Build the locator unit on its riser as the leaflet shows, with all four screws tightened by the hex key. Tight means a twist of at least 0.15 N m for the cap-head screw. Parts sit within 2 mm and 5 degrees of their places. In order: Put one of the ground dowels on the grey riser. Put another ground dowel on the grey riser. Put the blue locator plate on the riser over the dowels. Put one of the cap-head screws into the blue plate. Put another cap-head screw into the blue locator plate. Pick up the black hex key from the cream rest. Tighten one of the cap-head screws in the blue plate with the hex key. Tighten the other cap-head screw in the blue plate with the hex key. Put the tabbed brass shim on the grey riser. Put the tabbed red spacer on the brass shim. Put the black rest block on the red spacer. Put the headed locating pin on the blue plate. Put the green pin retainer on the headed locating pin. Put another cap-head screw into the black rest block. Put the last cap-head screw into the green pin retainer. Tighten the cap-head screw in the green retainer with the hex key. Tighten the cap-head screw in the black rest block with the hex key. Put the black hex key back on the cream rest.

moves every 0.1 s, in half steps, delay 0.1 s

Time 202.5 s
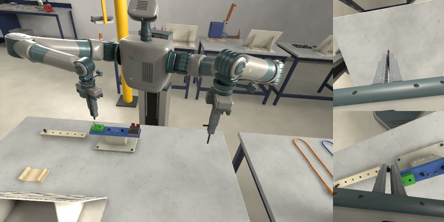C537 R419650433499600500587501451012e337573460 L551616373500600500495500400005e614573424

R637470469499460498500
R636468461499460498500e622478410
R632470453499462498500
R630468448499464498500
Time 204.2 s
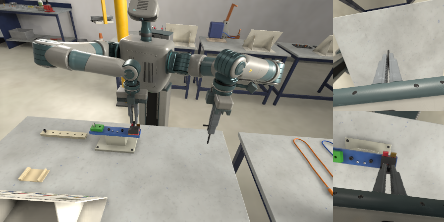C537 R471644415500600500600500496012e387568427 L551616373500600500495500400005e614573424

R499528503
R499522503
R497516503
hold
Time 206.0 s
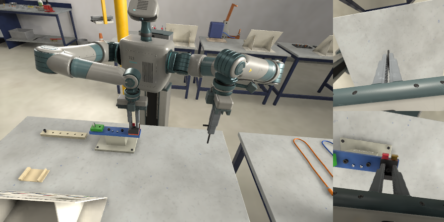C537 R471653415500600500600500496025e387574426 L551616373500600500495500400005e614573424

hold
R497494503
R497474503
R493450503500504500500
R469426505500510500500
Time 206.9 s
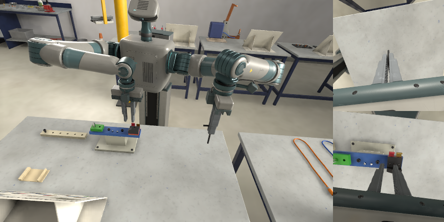C537 R463640415500600500599500488025e379567431 L551616373500600500495500400005e614573424

R358506519500532500500e375510570
R358516519500534500500e380518574
R358520519503536501500e384524579
R358520519503536501500e390520587
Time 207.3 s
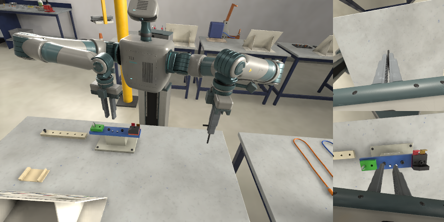C537 R440640417500600499596499471025e358567442 L550616373500600500495500400005e614573424

R356520519501538502500
R358518519500538500500
R358518519500540500500
R358520519500540500500
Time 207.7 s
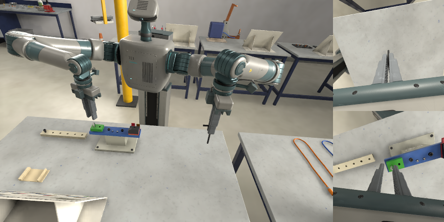C537 R416643420500600500587499451025e339570458 L551616373500600500495500400005e614573424

R358520519501540502500e424528605
R355520517501538502500e434522605
R355518517501536502500
R358518519501534502500
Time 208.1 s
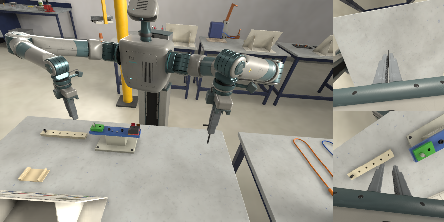C537 R392647422501600500574499432025e325576476 L550616373500600500495500400005e614573425

R358520519499534503500
R358522519499532503500
R361526517499530503500
R374540516501526502500e477526571
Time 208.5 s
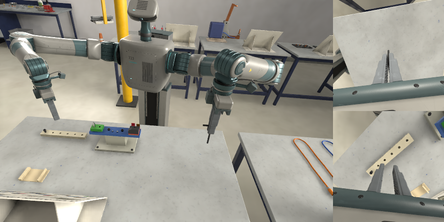C537 R368650424501600500559500419025e317581493 L550616373500600500495500400005e614573424

R393554514501520502500
R426558510501514502500
R459554505498510501500
R484536503
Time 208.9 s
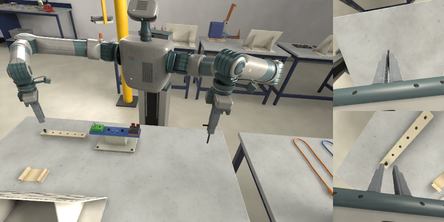C537 R349658426501600500548500412025e314586504 L550616373500600500495500400005e614573424

hold
hold
hold
R501518502
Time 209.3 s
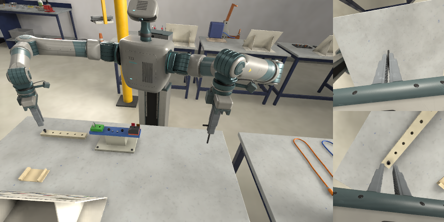C537 R347663427500600500546499411025e313588505 L550616373500600500495500400005e614573424

R501538502
R501554502
R501556502
R501546502
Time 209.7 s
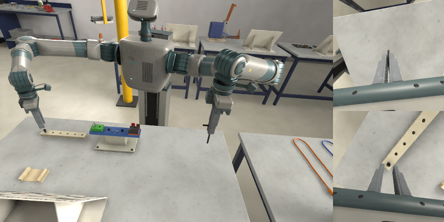C537 R347668426500600500546500411025e313590504 L550616373500600500495500400005e614573424

R501536502
R501520502
hold
hold
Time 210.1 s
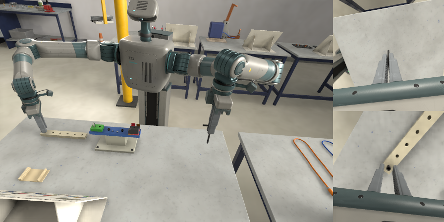C537 R347675427500600500546500411025e313592504 L550616373500600500495500400005e614573424

hold
R501498502500500500475
hold
hold
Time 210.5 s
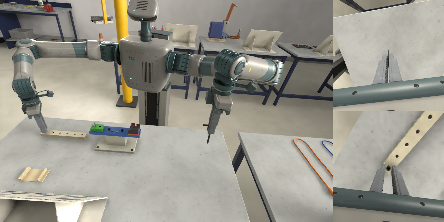C537 R347675426500600500546500411012e313593504 L550616373500600500495500400005e614573424

hold
R499494503
R501476502
R505450502500502500500e502478495
R527422497500506500500e506462484
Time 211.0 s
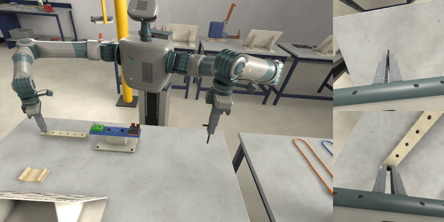C537 R347674426500600500546500411012e313592504 L550616373500600500495500400005e614573424

R554406494501510502500e509458470
R587408490501514502500e514458452
R608416488502518499500e521460434
R622430484502520499500e528458420
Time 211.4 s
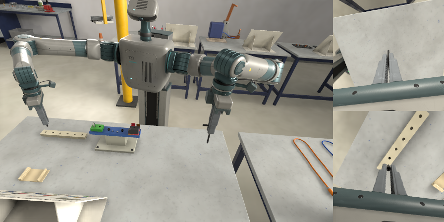C537 R357659425499600499540500408012e314586501 L550615373500600500495500400005e614573424

R628438483502524499500e534456413
R633440484500524500500e541454408
R633442484499526498500e550454404
R633440484499526498500e556452404
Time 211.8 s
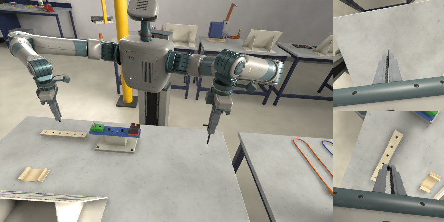C537 R378649422499600500528500404012e320579487 L550616373500600500495500400005e614573424

R633442484499526498500e563448405
R633442484499526498500e570446406
R633444484499526498500e579446407
R633450484499524498500e585448409
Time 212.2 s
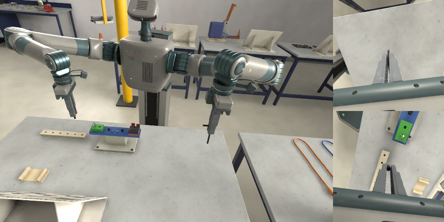C537 R400639419499600500513500401012e330570471 L550616373500600500495500400005e614573424

R633464484499522498500e590456411
R618498486499518498500e584476418
R596532489499516498500
R559554494
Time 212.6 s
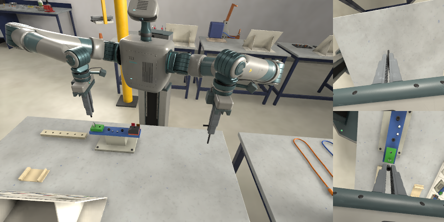C537 R422635416499600500500500400012e345561456 L551616373500600500495500400005e614573424

R528554499499506498500
R507536501
hold
R499504503
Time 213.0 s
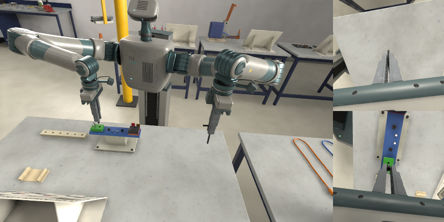C537 R427643416500600500496500400012e350565450 L550616373500600500495500400005e614573424

hold
hold
hold
hold
hold
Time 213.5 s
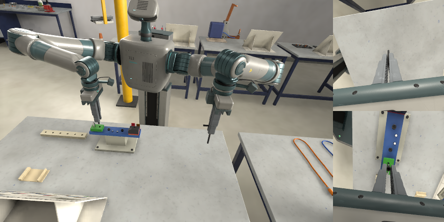C537 R427643415500600500496500400012e350565449 L551616373500600500495500400005e614573424

R497498503
hold
R496498502
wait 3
R500512504
R500524504
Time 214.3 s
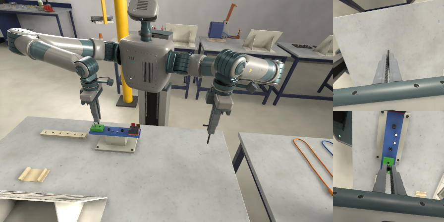C537 R427643415500600500496500400012e349565450 L551616373500600500495500400005e614573424

R500532504
R499530503
R499522503
R499516503
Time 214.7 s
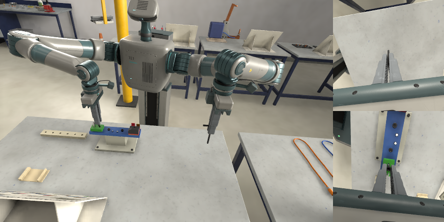C537 R427648416500600500496500400012e349568449 L551616373500600500495500400005e614573424

hold
R499504503
hold
hold
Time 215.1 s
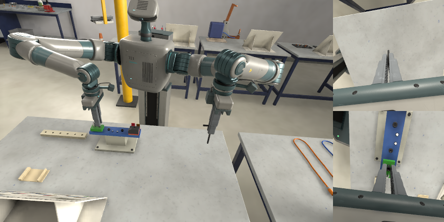C537 R427650415500600500496500400012e349569448 L551616373500600500495500400005e614573424

hold
R499506503
R499512503
R497516503
R497514503
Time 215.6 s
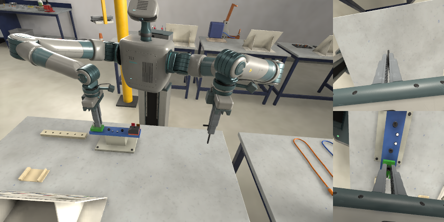C537 R427652415500600500496500400012e349570448 L551616373500600500495500400005e614573424

hold
hold
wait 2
R499504503500502500515
R499504503500502500509
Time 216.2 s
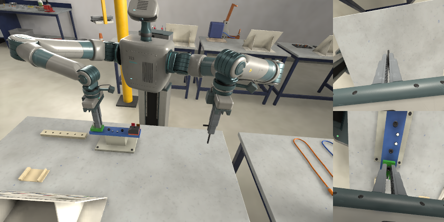C537 R427652416500600500496500400012e349571448 L551616373500600500495500400005e614573424

R499502503
R499498503500500500500
R499484503 L486498508500496500500
R499464503e504476505 L465500515500490500500
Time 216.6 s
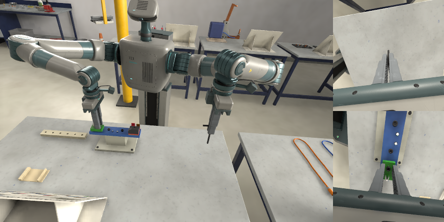C537 R427653415500600500496500400021e349572448 L550616373500600500495500400005e614573424

R487438506e495458519 L432504525500480500500
R469414514e479450537 L398506536500466500500
R438406529 L370508546500452500500
R408414544 L353508553500440500500
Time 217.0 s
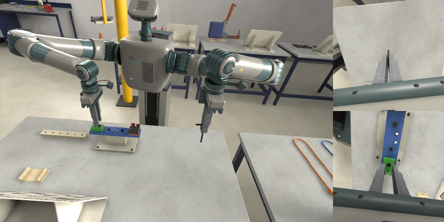C537 R426645416500600500496500400021e348566451 L542617375500600500505500400005e610571421

R382434556 L346510556501430502500e410450439
R367452560 L342510558501420502500e397444440
R361464563 L341512556501414502500e387440442
R360472565 L341512556501408502500e375440443
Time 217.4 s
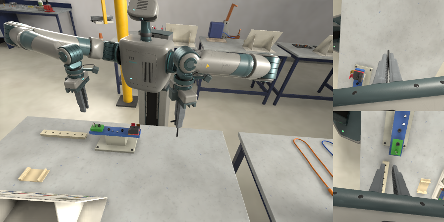C537 R408633423500600499496499400021e335563467 L517618384501600500542499409005e596563411

R360474565 L341510556501406502500e367440449
R359476566 L341510556501404502500e358440455
R359478566 L341512556499404503500e350442465
R359482566 L341512556499404503500e345444474
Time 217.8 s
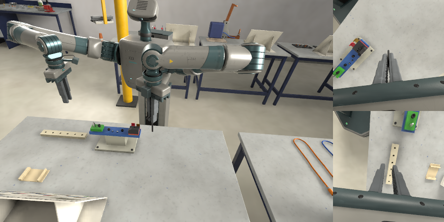C537 R385628433501600499496499400021e321567491 L491621392501600500582499443005e574552402

R370494561 L343512555499408503500e340448484
R385512552 L343510555499410503500e336452495
R415530539 L345510555500416504500e334458505
R448542525 L345512555500422504500e334464514
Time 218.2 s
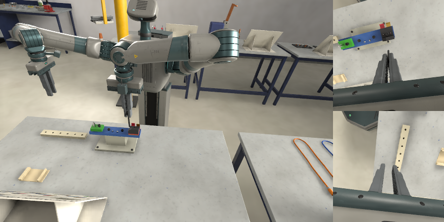C537 R362627443501600499496499400021e314574512 L464623401501600500600499493005e548542399

R475536513 L352516551500432504500e340474519
R493522505 L365520546499442503500e353486523
L392524536499456503500e380500520
L426530526499472503500e415510511
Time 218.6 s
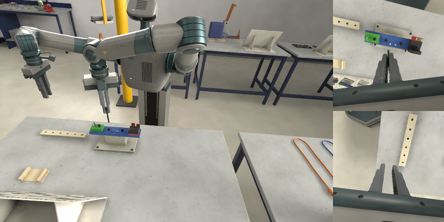C537 R355633446501600500496500400021e312579519 L439626410501600500594499534005e521537402

L458528514500484504500e451512504
L484518507
hold
L501500502500500500500
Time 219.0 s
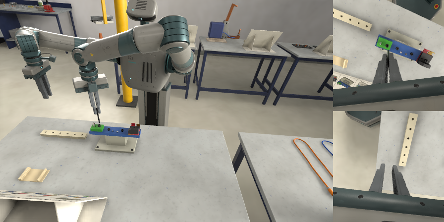C537 R355634446500600500496500400021e312579519 L429631413500600500589500546005e510537403

hold
hold
L503498501
hold
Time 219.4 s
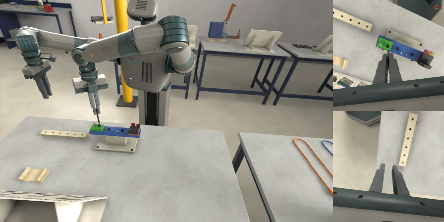C537 R355634446500600500496500400021e312579519 L428631413500600500589500546005e509538403

R505496502 L506498499
R509496500 L506498499
L506498499
hold
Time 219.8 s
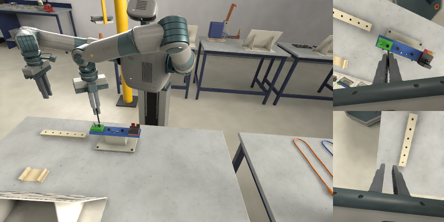C537 R355633446500600500496500400021e312579519 L429631413500600500589500546005e510538403

hold
hold
L496508511
L490516517
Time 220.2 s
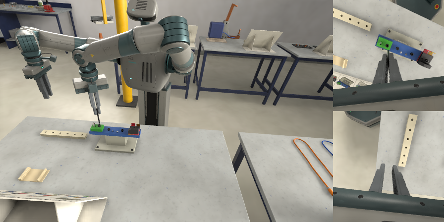C537 R356633446500600500496500400021e312579518 L429631413500600500589500546005e510538403

L491524519
L493522514
hold
L500506504
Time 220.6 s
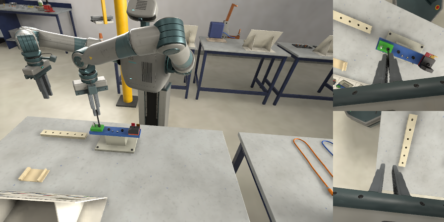C537 R356633446500600500496500400021e312579518 L427635415500600500589500546005e507539403

hold
hold
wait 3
L503500501
L503502501
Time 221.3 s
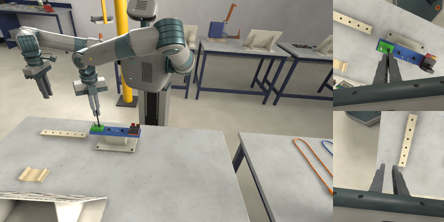C537 R356633446500600500496500400021e312579518 L427635415500600500589500546005e507539403

L503506501
L503508501
L503508501
hold
